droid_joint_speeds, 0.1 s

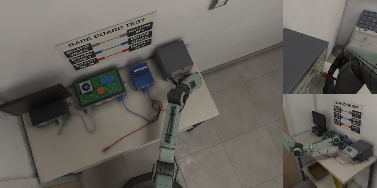R joints 26 31 76 -23 -66 66, 726 -381 43, 42 -1 -91, 12 -99 7, 0, tips 23 42 129, 25 66 132, 8 54 76, -13 52 67. Torso joints 605. Camera 354 -27 1418, 25 -7 -97, -28 -96 0

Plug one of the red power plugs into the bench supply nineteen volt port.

[-0.01, 0.04, -0.09, -0.02, 0.04, 0.03, 1.00, 0.000, 0.000, 0.000, 0.000, 0.000, 0.000, 0.000, 0.000, 0.000, 0.000, 0.000, 0.000, 0.000]
